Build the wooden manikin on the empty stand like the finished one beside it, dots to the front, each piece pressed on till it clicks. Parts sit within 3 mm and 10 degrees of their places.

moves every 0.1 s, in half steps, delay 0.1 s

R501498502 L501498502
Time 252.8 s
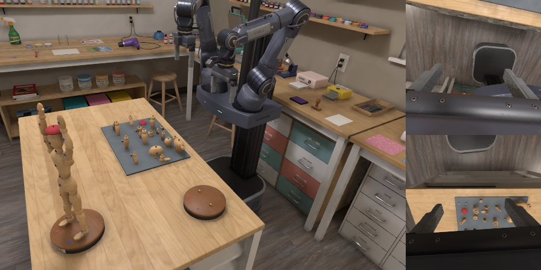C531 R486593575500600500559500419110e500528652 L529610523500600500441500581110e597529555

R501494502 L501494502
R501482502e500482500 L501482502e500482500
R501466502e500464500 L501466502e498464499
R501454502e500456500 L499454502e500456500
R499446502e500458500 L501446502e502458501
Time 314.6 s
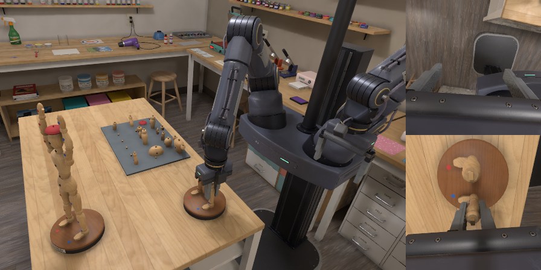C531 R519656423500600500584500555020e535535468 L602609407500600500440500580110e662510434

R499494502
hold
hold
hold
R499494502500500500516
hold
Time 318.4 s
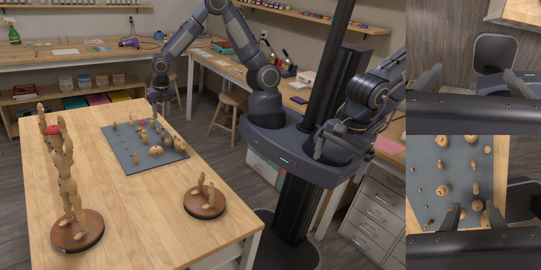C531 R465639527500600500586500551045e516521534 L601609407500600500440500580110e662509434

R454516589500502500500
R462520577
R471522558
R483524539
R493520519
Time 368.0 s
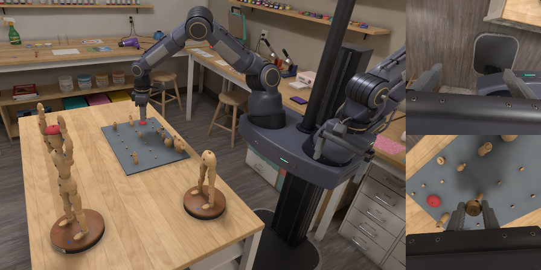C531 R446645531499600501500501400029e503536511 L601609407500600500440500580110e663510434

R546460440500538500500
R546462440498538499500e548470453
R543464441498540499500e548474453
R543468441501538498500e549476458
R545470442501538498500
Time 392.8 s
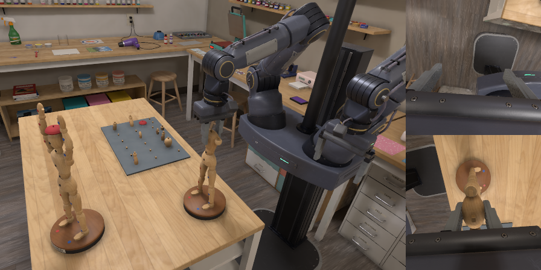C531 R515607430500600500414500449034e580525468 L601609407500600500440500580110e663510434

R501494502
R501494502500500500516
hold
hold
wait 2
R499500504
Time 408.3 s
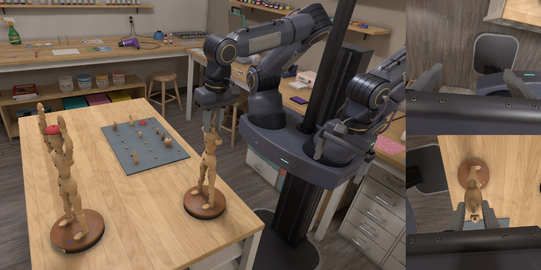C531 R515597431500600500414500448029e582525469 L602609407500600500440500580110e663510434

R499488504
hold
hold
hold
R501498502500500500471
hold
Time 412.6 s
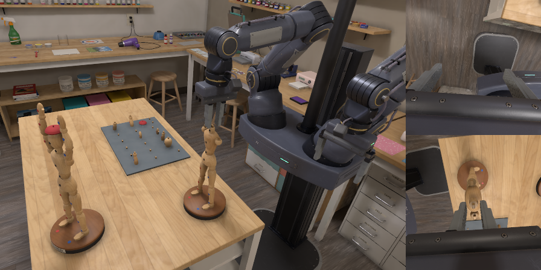C531 R515593430500600498415499448023e583524470 L602609407500600500440500580110e662509434

hold
R501502504
R501504504
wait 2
R499496504500500500513
R499488504
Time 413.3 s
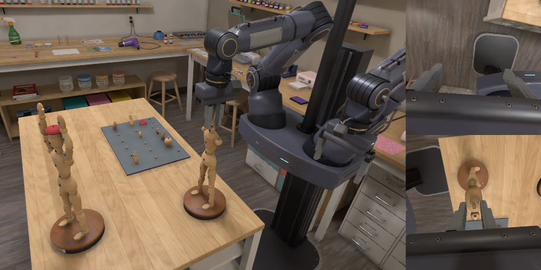C531 R515594430500600498415499448023e583524470 L602609407500600500440500580110e662510434

R498476506
R491462518
R478454533
R459460557e478482519
R443470578
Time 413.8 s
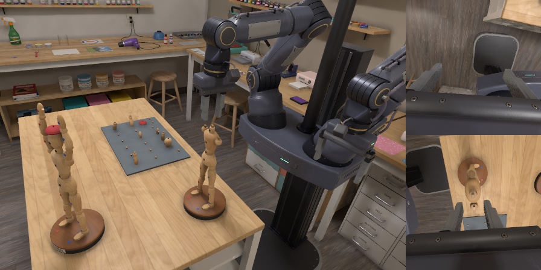C531 R513587434500600498415499448036e581521473 L602609407500600500440500580110e662510434

R436482588
R435490590
R433498591502500501500
R433502591e452488516
R437508586e451492513
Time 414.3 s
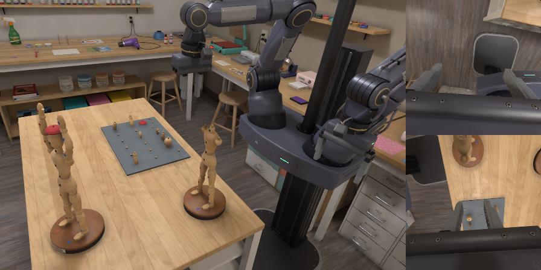C531 R496583456500600499415499448036e570516480 L602609407500600500440500580110e662510434

R440516583e448494515
R449524573e453498512
R461528558
R478528535
R489524518
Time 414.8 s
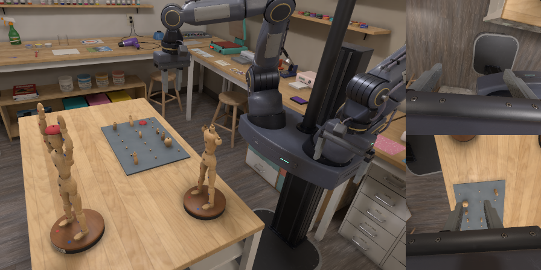C531 R480588477500600499414499448036e557514483 L601609407500600500440500580110e662509434

R496514507
hold
hold
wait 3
R502498501
hold
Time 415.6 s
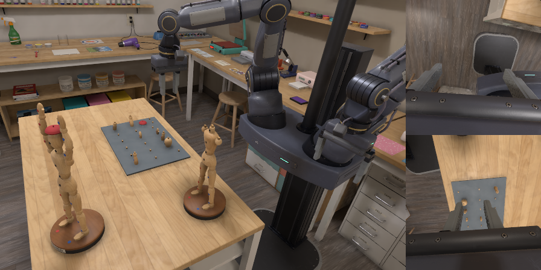C531 R479591479500600499414499448036e555515483 L601609407500600500440500580110e662509434

R502498501
hold
hold
B500496500
B499484499
B498469497
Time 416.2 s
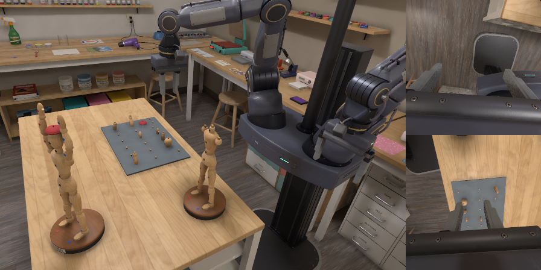C531 R478591479500600499415499448036e555515483 L601609407500600500440500580110e662509435

B497456495
B497449495
B497450495
B497458496
B498471497
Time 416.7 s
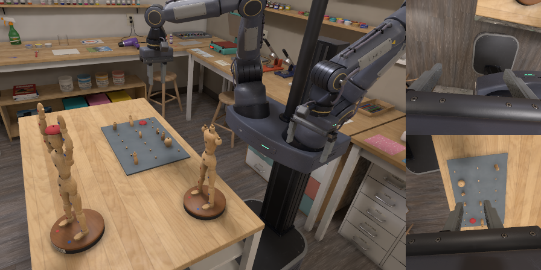C531 R464592503500600499414499450036e542515504 L585609429500600500442500581110e649509453

B499487499
hold
hold
hold
hold
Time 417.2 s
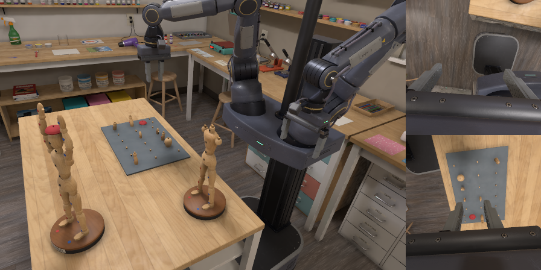C531 R462591507500600499414499450036e538515510 L583609433500600500442500581110e644509459

hold
hold
hold
R498490506
R492484514
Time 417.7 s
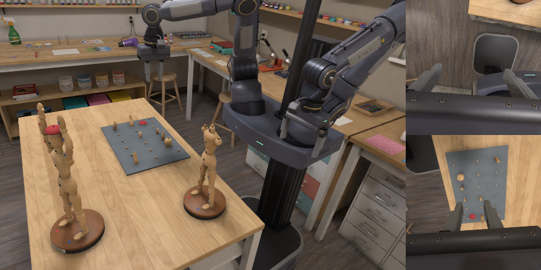C531 R462591507500600499413499450036e538515510 L583609433500600500442500581110e644509459

R481494530
R469510545
R458528555
R453542564
R450552567
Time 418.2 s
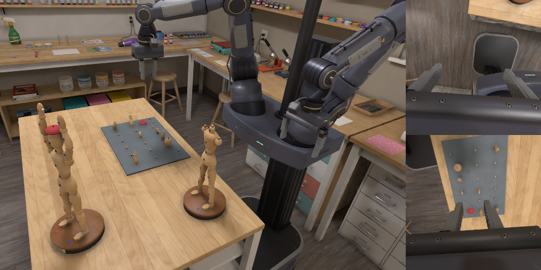C531 R453594518500600499413500450036e531515513 L583609433500600500442500581110e644509459

R450558567e431526508
R454560562500498500500
R456564560
R458566561
R459568557
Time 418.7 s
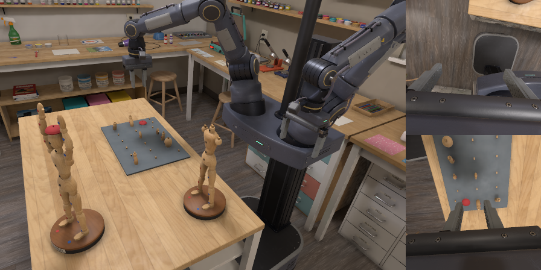C531 R440611535501600499414500449036e511522517 L583609433500600500442500581110e644510459

R460574553
R461576549501500502500
R466580547e441556511
R473582538
R482576526500498500500
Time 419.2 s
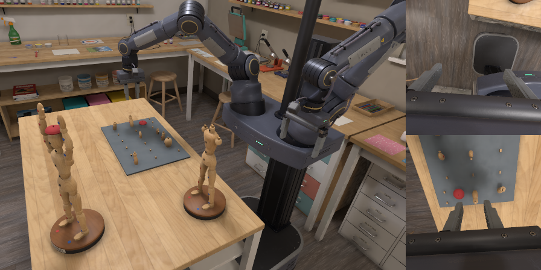C531 R429633549500600500414500449036e494535521 L583609433500600500442500581110e645510459

R489562518
R495548509
R499532504
R502516501
hold
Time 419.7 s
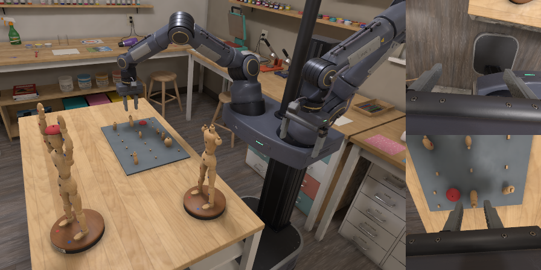C531 R426647552500600500414500448036e485545524 L583609433500600500442500581110e645510460

hold
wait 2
R501508502
R499522502
R499544502
R502562501
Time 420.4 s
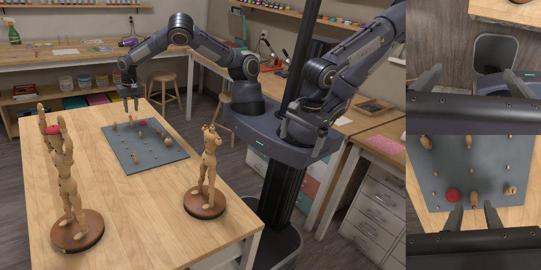C531 R426650552500600500414500448036e484547524 L583609433500600500442500581110e645510459

R502570501e479546494
R502568501
R500552500
R502534501
R502516501
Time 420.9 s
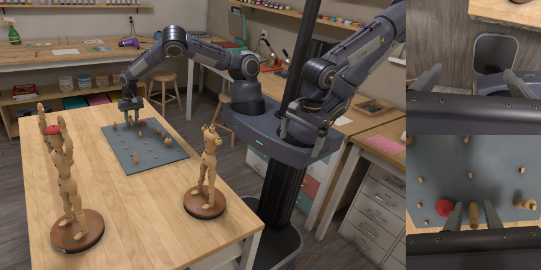C531 R426667552500600500414500448036e479558524 L583609433500600500442500581110e644509459

hold
hold
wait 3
R502496499
hold
R502498501
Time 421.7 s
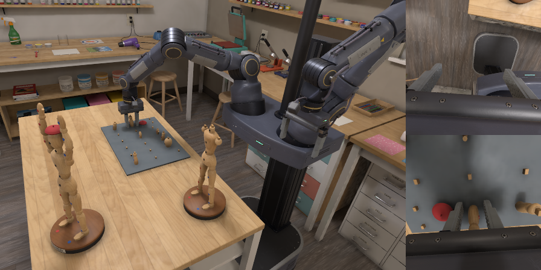C531 R426669552500600500414500448036e478559524 L583609433500600500442500581110e644509459

hold
hold
R502498501502500501464
hold
hold
hold
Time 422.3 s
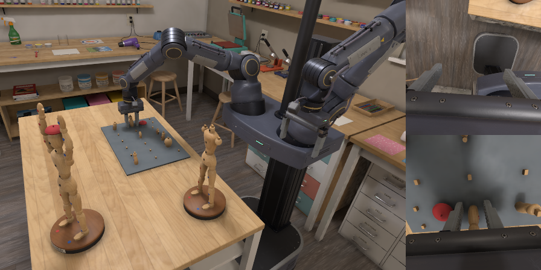C531 R426669552500600501414500448029e478559523 L583609433500600500442500581110e644509459

hold
hold
hold
hold
R502488501
R502474501
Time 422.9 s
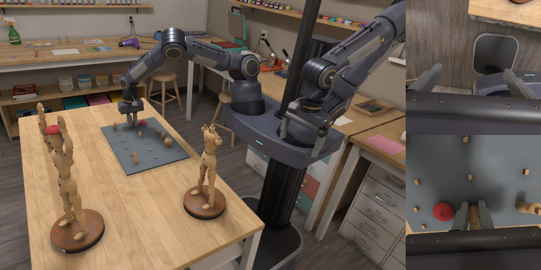C531 R426669552500600501414500448017e478559523 L583609433500600500442500581110e644509459

R502454499
R506436493
R517422478
R529414464
R539416451e557438466
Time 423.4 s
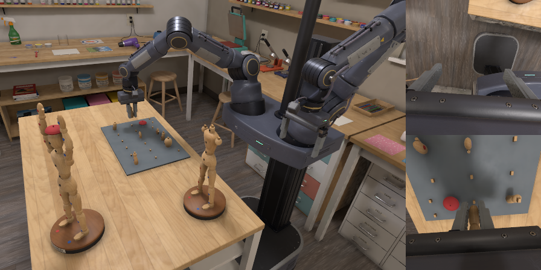C531 R429653549500600501414500449017e484549522 L583609433500600500442500581110e644509459

R545424444e563444461
R549432437e567448463
R552438433e568452465
R554442432e571456468
R555444428e573460470
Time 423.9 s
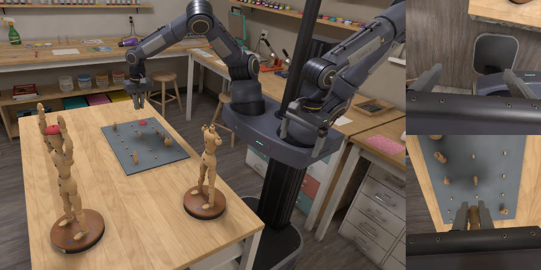C531 R441634532500600501414500448017e502533512 L583609433500600500442500581110e644510459

R556446426e575466471
R556448424e576472473
R556452426e575476477
R556454426e574480479
R557454422e574484481
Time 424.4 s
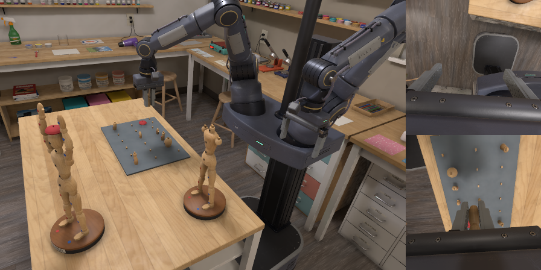C531 R457619511500600501414500449017e523523505 L583609433500600500442500581110e644509459

R559456423e573488485
R559458423e570492486
R558460425e563496489
R558460425e561498490
R559462423e558502491
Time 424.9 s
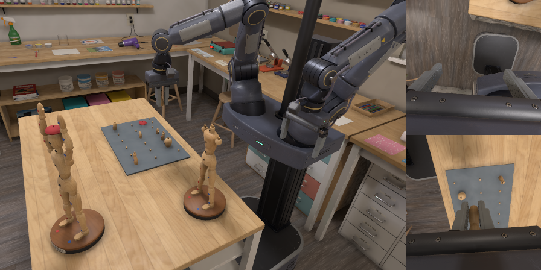C531 R473608489500600501414500449017e543520501 L583609433500600500442500581110e644509459

R559464421e554504492
R559464421e548506491
R559464423e544508491
R559466423e540512490
R559468421e534514489
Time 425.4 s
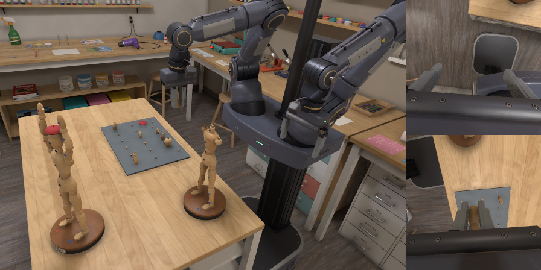C531 R489598467500600501414500449017e558522498 L583609433500600500442500581110e644509459

R559470421e530514488
R562472420e525516484
R561476424e519520483
R551484435e513520483
R542492445
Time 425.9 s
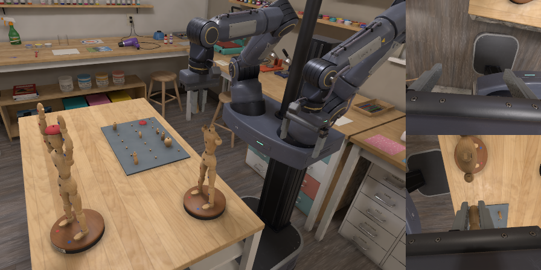C531 R505591445500600501414500449017e566526494 L583609433500600500442500581110e644509459

R527504464
R516510481
R508508494
hold
hold
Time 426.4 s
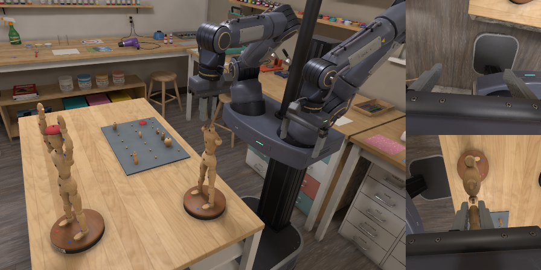C531 R511592437500600501414500449017e567530491 L583609433500600500442500581110e644510459

R499498504
hold
hold
R498498506
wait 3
R501504502
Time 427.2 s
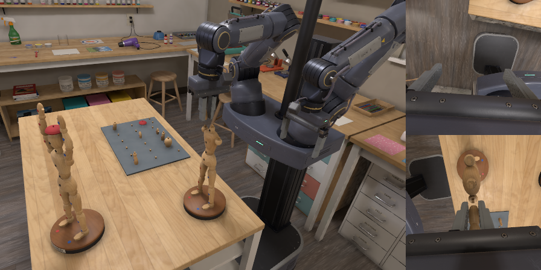C531 R511592438500600501414500448017e567530491 L583609433500600500442500581110e644510459

R504508499
R504508499
R504508499
R502510501
R501510502
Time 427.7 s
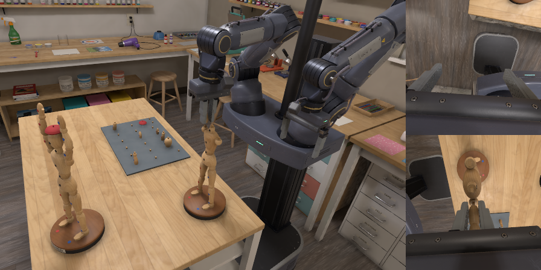C531 R511594437500600501414500448017e567530491 L583609433500600500442500581110e644510459

R501508502
R501506502
R499506502
R499508504
R501510504
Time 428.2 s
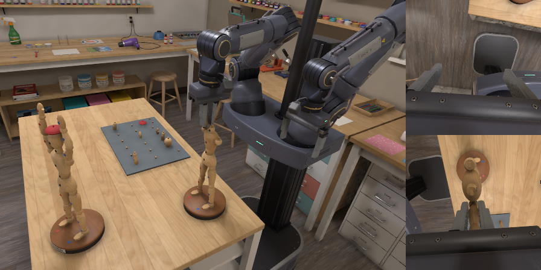C531 R511597437500600501414500448017e568531490 L583609433500600500442500581110e644510459

R501510502
R501506502499500502500
hold
hold
hold
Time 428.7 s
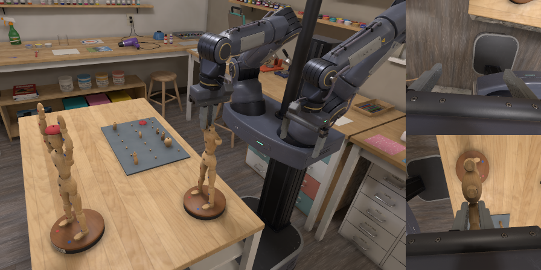C531 R511598437499600501414500448017e568531490 L583609433500600500442500581110e644510459

R499510504
R501518504
R501524504
R501526504
R499522504
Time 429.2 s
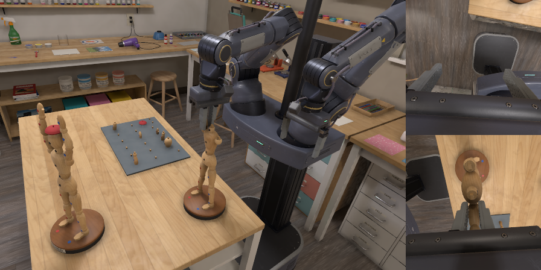C531 R511599437498600501414499448017e569532490 L583609433500600500442500581110e644509459

hold
hold
R502506501
R502494501
R499492502
hold
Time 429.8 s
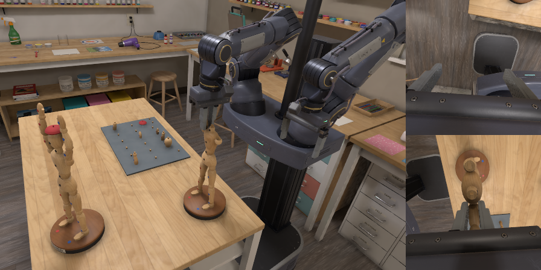C531 R512599437499600501414500448017e569532490 L583609433500600500442500581110e644510459

R501494504
hold
R501494502500500500516
hold
hold
